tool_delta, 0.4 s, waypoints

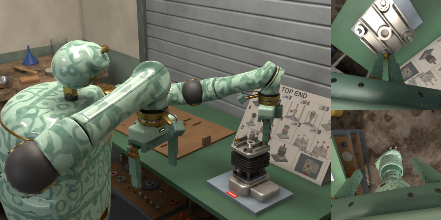R -36 488 840, 0 100 0, -65 0 -76, 110. L 313 625 1273, 0 100 -1, 35 1 94, 12. Base. Camera 833, -1 38 93, 100 3 0

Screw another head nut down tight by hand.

R499500500 L501501501500501514488 B500500500
